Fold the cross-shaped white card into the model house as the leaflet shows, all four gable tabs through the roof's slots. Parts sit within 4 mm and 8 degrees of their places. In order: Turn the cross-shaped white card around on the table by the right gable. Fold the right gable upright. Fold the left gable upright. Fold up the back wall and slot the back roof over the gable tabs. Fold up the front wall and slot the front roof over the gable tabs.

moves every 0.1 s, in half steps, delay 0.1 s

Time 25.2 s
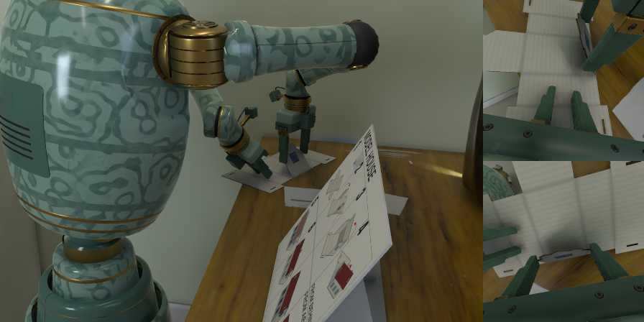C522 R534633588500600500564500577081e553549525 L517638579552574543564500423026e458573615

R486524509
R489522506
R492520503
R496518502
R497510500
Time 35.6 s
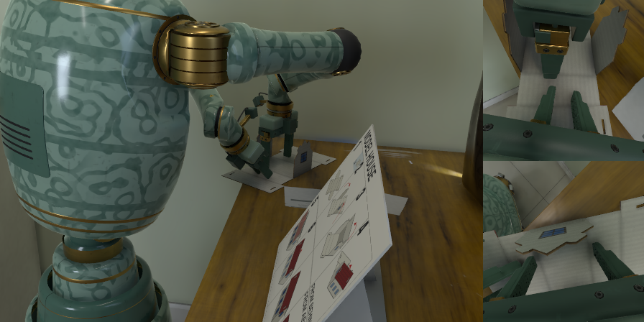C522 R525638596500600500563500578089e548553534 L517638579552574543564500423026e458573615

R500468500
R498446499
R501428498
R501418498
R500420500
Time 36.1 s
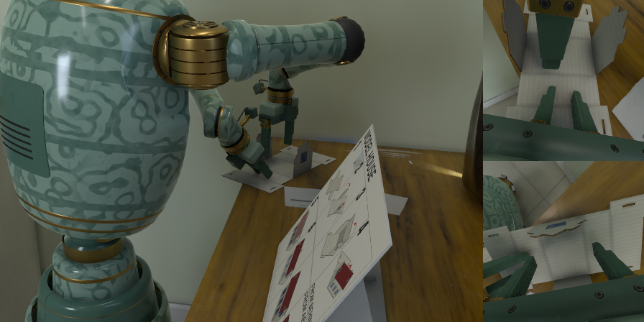C522 R525625596500600501563500578089e549543532 L517638579552574543564500423026e458573615

R500438500
R500462500
R500482497
hold
R500500500
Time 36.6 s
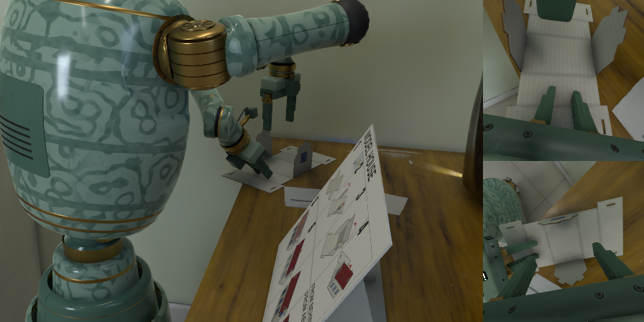C522 R525613595500600500563500578089e550537530 L517638579552574543564500423026e458573615

hold
R502500501500500500497
R515504505 L497504500
R531508513500500500494 L497500500
R556516524498500499500 L499496502
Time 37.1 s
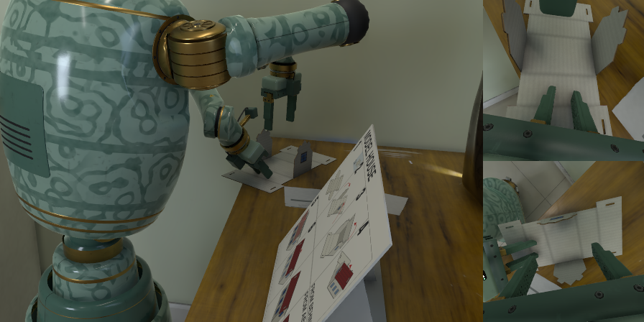C522 R528614596500600500563500578080e549538531 L517638579552574543564500423026e458573616

R576522531498500499495 L500490503499498502500
R587530531 L506488508500496500500
R589538522501502498500 L513488519501496498503
R590546512 L519490533501494498500
R584554504501500498497 L526494544501490498500e498486509
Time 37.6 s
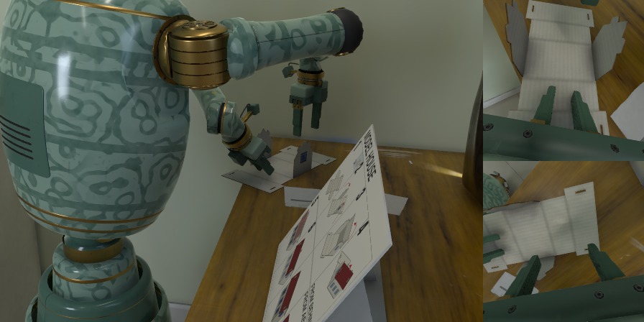C522 R549622604500600499564501577075e547546535 L519635582551574545566500425029e457571617

R568562501 L529496546503490497500
R551564499 L526498541503492497500
R528552501 L518500531501494498500
R511534499 L511498520501496498500
R503516500 L503498508
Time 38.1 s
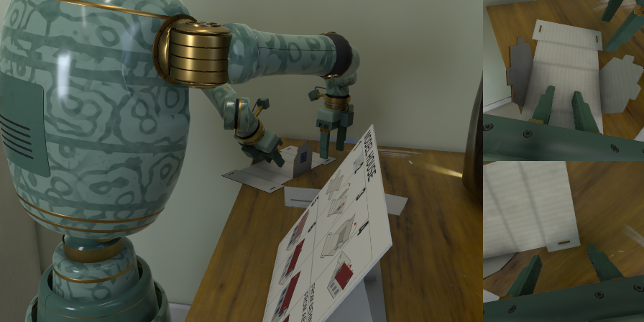C522 R563637604500600499564501577072e544557539 L526635593548572550572500430029e457570618

hold
hold
hold
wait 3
R497498500
hold
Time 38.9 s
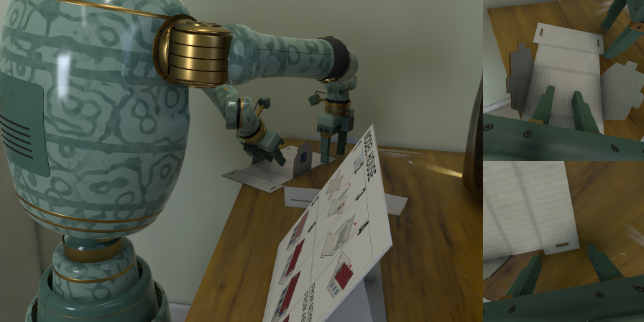C522 R563638604500600500564500577072e544558539 L526635593548572550572500430029e457570618

L498498499
hold
R500504497 L500502500
R500512497 L500512500
R500518497 L500516500
R498518499 L500514500
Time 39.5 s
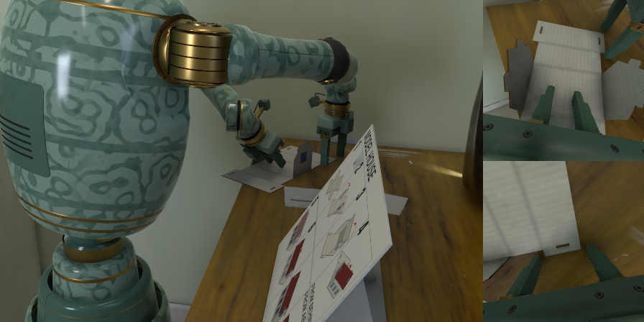C522 R563640604500600500564500577072e543559539 L526637593548572550572500430029e457571618

R498514499 L500512500
R498514499 L498512499
R500512500
L500510500
R499510502502502501480
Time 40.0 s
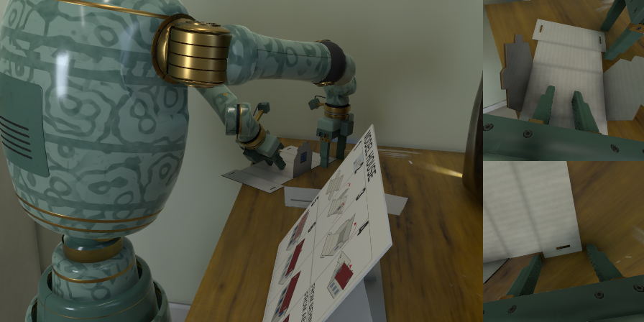C522 R563641604500600499564501577072e543560540 L526638593549571551572500430029e457572617

L500508500
hold
R498510499
hold
hold
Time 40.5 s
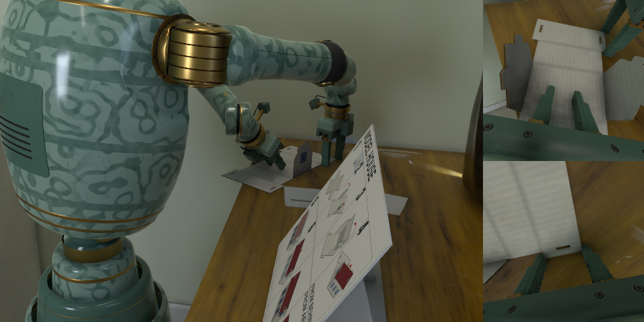C522 R563641604500600500564501576057e543560540 L526638593549571550572500430029e457572618

R500500500507498492500
R500490500515498486500
R500480497521500481500
R498474496526500480500
R497472495527498478500
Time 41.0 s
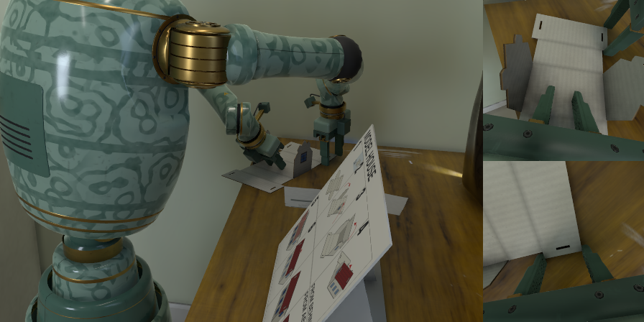C522 R563638603514598515563479575057e551554529 L526638593549571550572500430029e457572618

R495474493526498480500 L497508500
R494476492526498480500
R491478492524498481500
R494486495514500491500
R498496499501500498500
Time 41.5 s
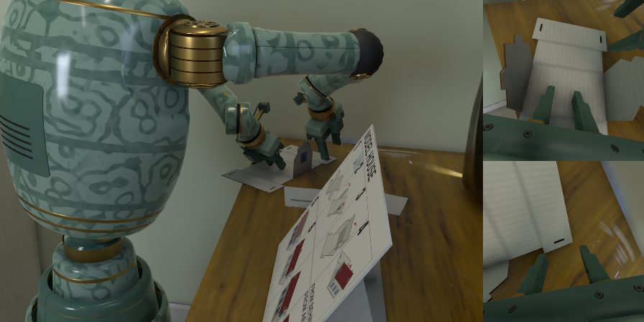C522 R562632602530588536557453568051e556551519 L526638593549571550572500430029e456572618

R502504501496500502500
R500504500497500503500
hold
hold
R500502500497500503519
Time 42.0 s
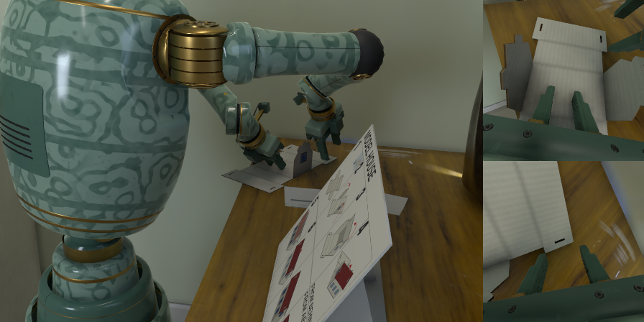C522 R562632602529589535557455569051e556551519 L526638593549571550572500430029e456572618

R502506501492500506521
R503510503485500511500
R505514504480500517500
R503516505474500520500
R503518505472500523500
